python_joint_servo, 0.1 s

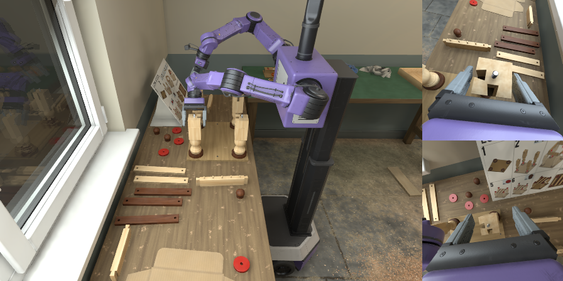R joints 131 55 55 114 67 79 35, 544 -232 305, 43 0 -90, -1 -100 -1, 84. L joints 102 -11 56 61 -28 -138 26, 517 55 198, -1 72 -69, 100 1 0, 84. Torso joints 823. Base. Camera 411 1128 897, 2 -80 -60, -100 -2 0
right.servo_j([2.293, 0.966, 0.965, 1.991, 1.176, 1.374, 0.602])
right.gripper.move(0.084)
left.servo_j([1.783, -0.191, 0.983, 1.057, -0.481, -2.417, 0.450])
left.gripper.move(0.084)
torso.move(0.823)
base.move(0.000, 0.000, 0.000)

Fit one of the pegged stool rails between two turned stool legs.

right.servo_j([2.293, 0.966, 0.965, 1.992, 1.175, 1.373, 0.604])
left.servo_j([1.911, -0.128, 1.021, 1.153, -0.376, -2.479, 0.441])
